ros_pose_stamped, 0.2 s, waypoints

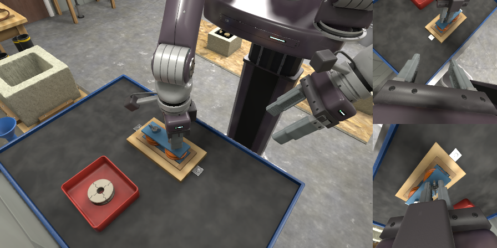R 516 15 69, 0 -1 -100, 61 79 -1, 17. L 414 203 185, 36 -50 -79, -82 -57 -1, 66. Base. Camera 773 251 532, -51 -41 -75, -64 77 2
right_pose: {position: {x: 0.5164, y: 0.0150, z: 0.0689}, orientation: {x: -0.322, y: -0.947, z: 0.004, w: 0.001}}
right_gripper: {position: 0.0167}
left_pose: {position: {x: 0.4136, y: 0.2025, z: 0.1848}, orientation: {x: 0.838, y: -0.437, z: 0.291, w: 0.148}}
left_gripper: {position: 0.0655}
base: {forward: 0.0000, left: 0.0000, turn_left: 0.000}

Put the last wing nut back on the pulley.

right_pose: {position: {x: 0.5167, y: 0.0151, z: 0.0680}, orientation: {x: -0.553, y: -0.833, z: 0.004, w: 0.002}}
right_gripper: {position: 0.0004}
left_pose: {position: {x: 0.4136, y: 0.2027, z: 0.1849}, orientation: {x: 0.838, y: -0.437, z: 0.291, w: 0.148}}
base: {forward: -0.0001, left: -0.0002, turn_left: 0.000}
